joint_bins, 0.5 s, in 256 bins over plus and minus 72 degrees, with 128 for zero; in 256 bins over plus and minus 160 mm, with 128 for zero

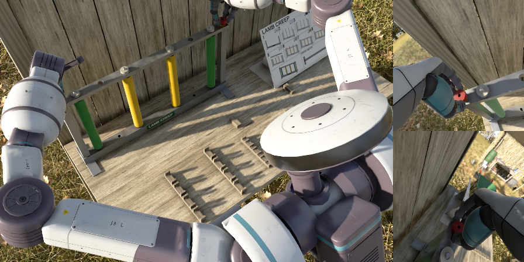R joints 142 32 -120 68 82 -100 116, 895 -365 401, 0 0 -100, 5 -100 0, 24, tips 21 32 153, 34 76 155, 9 77 154. L joints 142 50 -112 84 78 -63 50, 897 360 405, 0 1 -100, -98 -20 0, 24, tips 21 -35 153, 33 -81 154, 9 -78 154. Torso joints 425. Base. Camera -99 435 1326, 51 -33 -80, -58 -82 -4

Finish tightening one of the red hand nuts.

123 121 130 114 134 115 144 20 128 122 131 129 131 129 128 132 130 128 128 128 128 128 128 128 19 128 128 128 128 128 128 128 128 128 128 128 128 128
